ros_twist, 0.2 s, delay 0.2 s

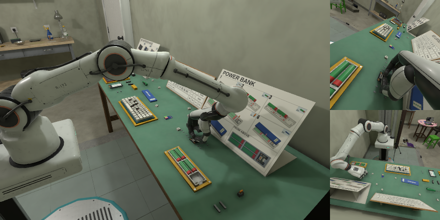R 667 -141 5, -13 -1 -99, 1 100 -1, 0, tips 24 51 155, 26 79 157, 9 62 94, -14 58 84, -30 58 75. Base. Camera 235 -671 557, 40 77 -50, 88 -48 -3

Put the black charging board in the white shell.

twist: {linear: {x: -0.022, y: -0.038, z: 0.191}, angular: {x: -0.03, y: -0.04, z: -0.27}}
gripper: {position: 0.001}
thumb: {thumb_x: 0.000, thumb_y: 0.000, thumb_z: 0.000}
index: {index_x: 0.000, index_y: 0.000, index_z: 0.000}
middle: {middle_x: 0.000, middle_y: 0.007, middle_z: -0.003}
ring: {ring_x: 0.001, ring_y: 0.008, ring_z: -0.008}
little: {little_x: 0.000, little_y: 0.000, little_z: 0.000}
cmd_vel: {linear: {x: 0.000, y: 0.000}, angular: {z: 0.00}}
